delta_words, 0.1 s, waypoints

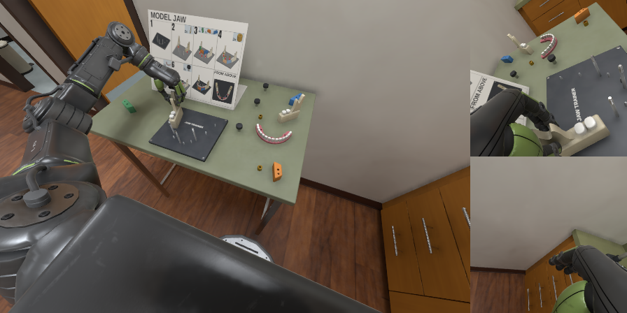R 502 182 178, 1 100 0, 79 -1 62, 96, tips 15 -12 123, 21 106 124, 4 106 125, -13 107 122, -28 104 102. L -229 397 519, 2 100 -6, -100 2 6, 12, tips 15 -34 124, 24 -60 126, 7 -61 125, -10 -43 56, -22 -42 51. Base. Head 22 56. Camera 1338, 0 83 56, 100 0 0

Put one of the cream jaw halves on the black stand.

R away 1 L right 0 open 14t500507500i500494500m500494500r500501504l501501503 B500500500
